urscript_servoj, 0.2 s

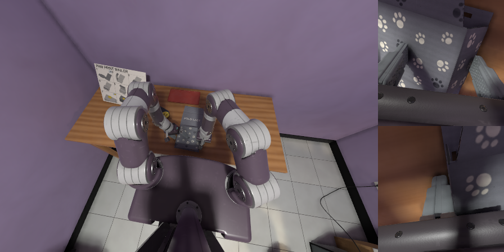R joints -27 51 39 90 68 1 -39, 345 -39 735, 0 2 -100, 4 100 2, 0. L joints 9 36 60 80 72 32 -82, 351 123 776, -3 -52 -86, 2 86 -52, 94. Torso joints 738. Base. Camera 6 9 1595, 47 7 -88, 15 -99 0
servoj([-0.4733, 0.8833, 0.6792, 1.5654, 1.1914, 0.0202, -0.6809]) # right
rq_move(255) # right
servoj([0.1634, 0.6366, 1.0503, 1.3919, 1.2607, 0.5586, -1.4371]) # left
rq_move(0) # left
set_torso([0.738])
set_base([0.000, 0.000, 0.0000])

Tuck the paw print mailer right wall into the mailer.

servoj([-0.4920, 0.9115, 0.6115, 1.6059, 1.1939, 0.0148, -0.6670]) # right
servoj([0.1415, 0.6452, 1.0520, 1.3859, 1.2707, 0.5316, -1.4270]) # left
